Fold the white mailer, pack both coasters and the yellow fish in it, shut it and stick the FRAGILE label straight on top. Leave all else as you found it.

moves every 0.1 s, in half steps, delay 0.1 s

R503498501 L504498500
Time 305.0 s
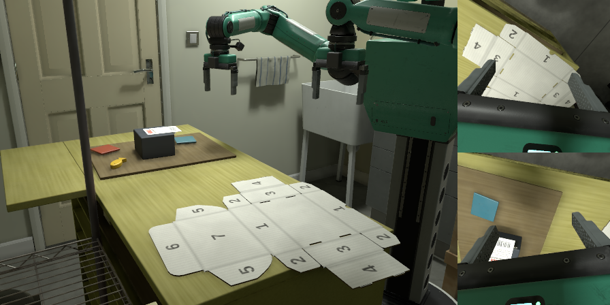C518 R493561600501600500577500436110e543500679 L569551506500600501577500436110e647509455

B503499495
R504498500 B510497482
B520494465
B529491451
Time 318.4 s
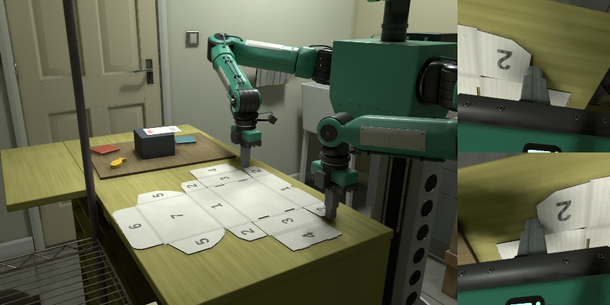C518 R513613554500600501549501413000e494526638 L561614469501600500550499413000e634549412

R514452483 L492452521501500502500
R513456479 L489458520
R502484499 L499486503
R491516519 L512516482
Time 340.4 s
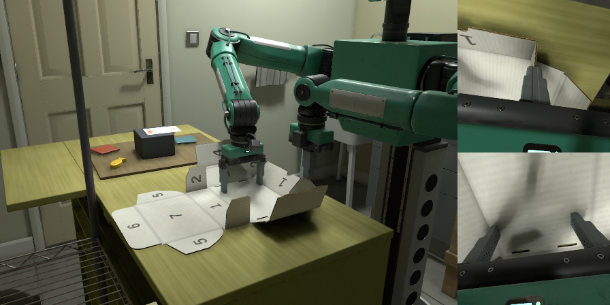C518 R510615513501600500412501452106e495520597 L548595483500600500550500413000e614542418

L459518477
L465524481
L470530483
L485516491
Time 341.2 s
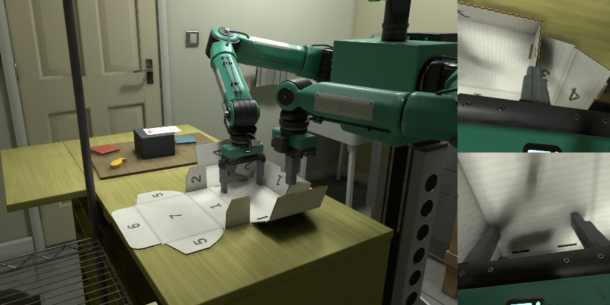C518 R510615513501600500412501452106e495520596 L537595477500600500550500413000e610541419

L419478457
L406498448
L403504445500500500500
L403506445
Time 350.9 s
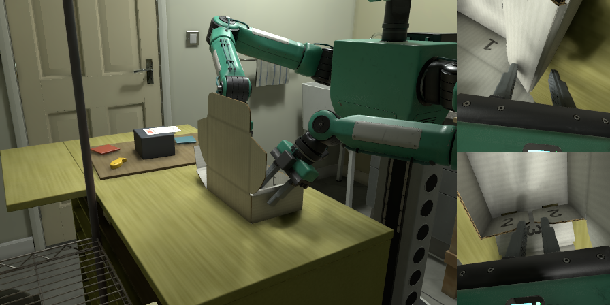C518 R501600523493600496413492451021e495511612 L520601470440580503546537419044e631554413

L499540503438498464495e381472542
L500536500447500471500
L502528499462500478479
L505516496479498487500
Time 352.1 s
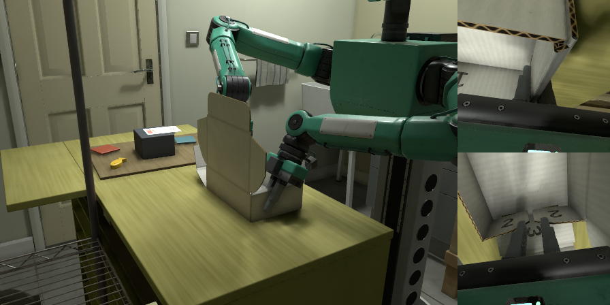C518 R501600523493600496413492451021e495511612 L521610470456586475548499412009e611550419

hold
hold
L500506496499496498508
L499510498503496501500
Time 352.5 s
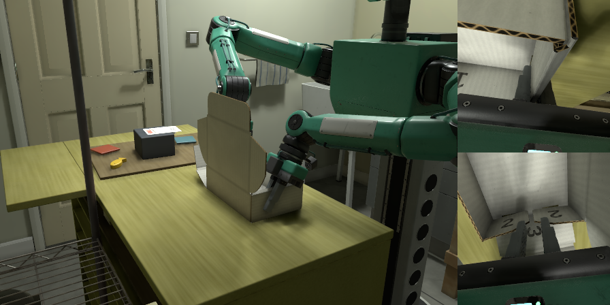C518 R501600523494600496413492451022e495511611 L521610470456586475548499412009e611550419

L499516498
L499524498
L499532498
L499538498
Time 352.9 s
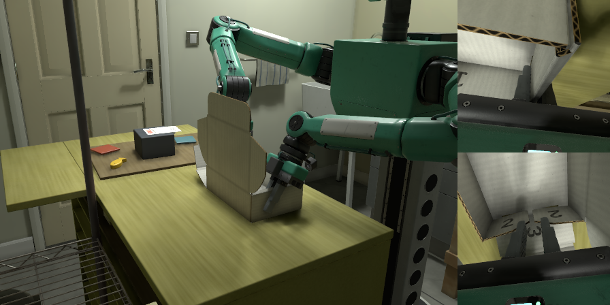C518 R501600523493600496413492450022e495511611 L521610470455586475549500413010e611551419

L499540498
L501540497
L501540497
hold
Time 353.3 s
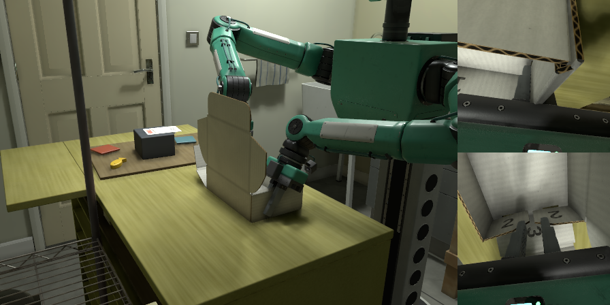C518 R501600523493600496413492451022e495511611 L521613470456586475549500413010e611552419

hold
hold
L498540496
L498544496
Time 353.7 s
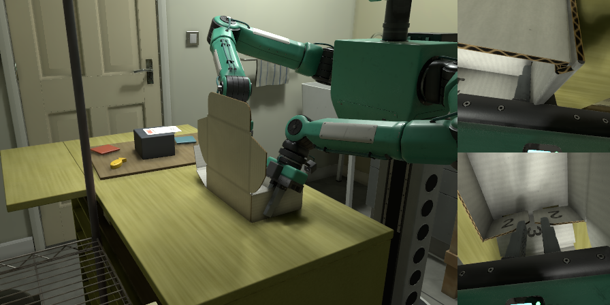C518 R501600523494600496413492451022e495511611 L521613470456587476549500413010e611552420

L497544497
L497544497
hold
hold
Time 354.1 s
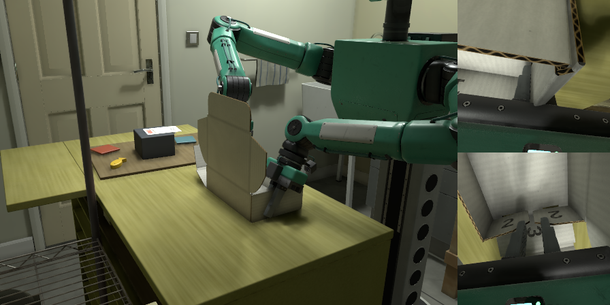C518 R501600523493600496413492451022e495511611 L521613470457587476549500413010e611552420

L497548497
L497552497
hold
hold
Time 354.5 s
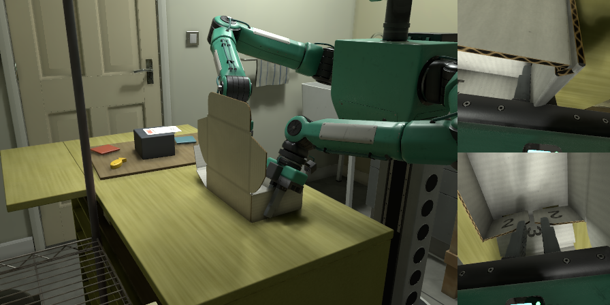C518 R501600523493600496413492451022e495511611 L521613470457587476549500413010e611552420

R500490504 L499534498
R497464508500496500500 L503518501
R489430514494474507500e510466542 L504516500
R477410526489450514509e511464569
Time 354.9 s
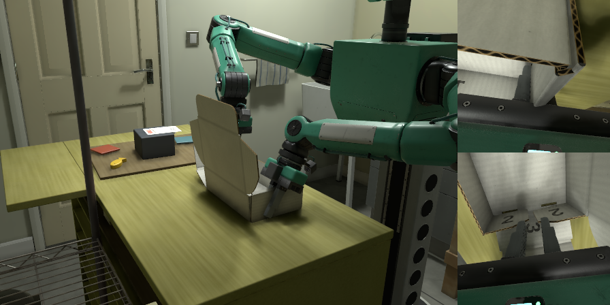C518 R500596524493600495415492448022e496510613 L521613470458587476549501413010e611552419

R461414546488436518500e510478594
R447434557488434523500e510498605
R435460566489434525500e511516613
R432482574492434526500e514532614
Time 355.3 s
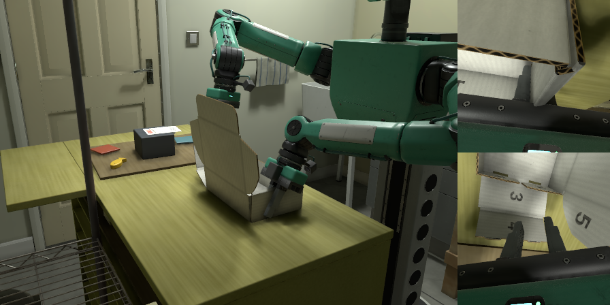C518 R490579533484597481449475418031e498505632 L521613470458588477549501413010e611552419

R434504578493436529500e518540608
R439522574495436533500
R456554553497438537500
R474578529498438538500
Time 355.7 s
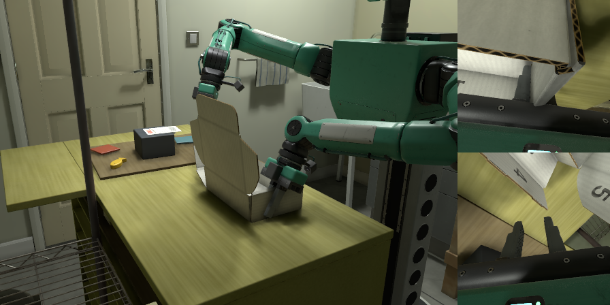C518 R476581549476591466499465406031e502513656 L521613470458588477549501413010e612552419

R490576511500440539500
R499554503499446538500e505530520
R504528498500466524500
hold
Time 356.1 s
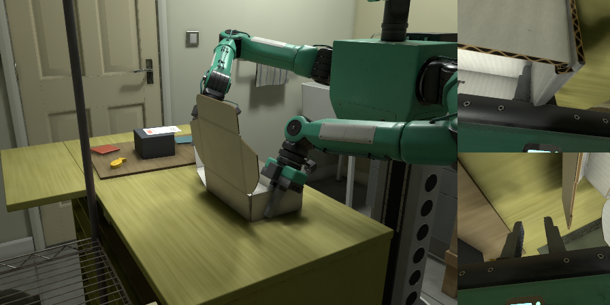C518 R474596551469583453545470416031e504523665 L522613470458588477549501413010e612552419

hold
hold
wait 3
R501498497
hold
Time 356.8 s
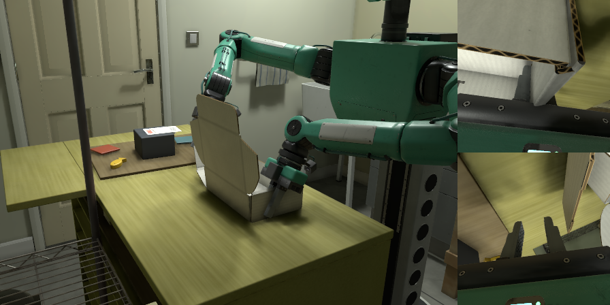C518 R474596551469583453547470417031e504523665 L522613470458588477549501413010e612552419

hold
R503500501
R505502498496500500510
R520516476475500487500
R534530454453498473514
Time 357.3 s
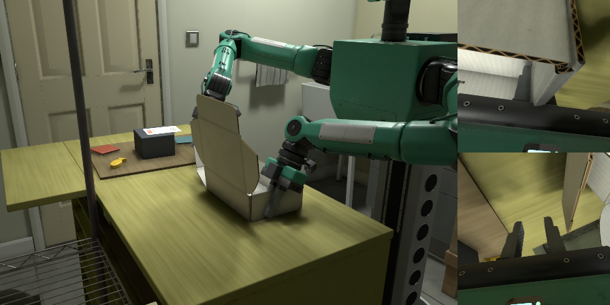C518 R475596551469582452547469417039e504524665 L522613470458588477549501413010e612552419

R541530440441498467500
R542518433441500467506e492550497
R543506430453500473500
R542498433465498481500
